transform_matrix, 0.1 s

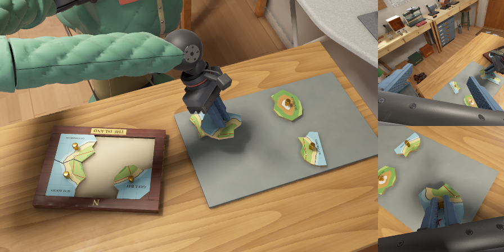R 648 -75 96, 48 22 -85, 46 -89 3, 12. L 717 247 460, 58 -67 -46, -81 -42 -40, 110. Camera 1066 -467 913, -46 32 -83, 57 82 0
right matrix: 0.747 0.459 0.481 0.648 0.403 -0.888 0.222 -0.075 0.529 0.028 -0.848 0.096; gripper: 0.012
left matrix: -0.073 -0.812 0.579 0.717 -0.609 -0.424 -0.670 0.247 0.790 -0.401 -0.464 0.460; gripper: 0.110

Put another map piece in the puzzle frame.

right matrix: 0.807 0.260 0.530 0.637 0.240 -0.965 0.108 -0.107 0.539 0.040 -0.841 0.096; gripper: 0.000
left matrix: -0.073 -0.812 0.579 0.717 -0.610 -0.423 -0.670 0.247 0.789 -0.403 -0.464 0.461
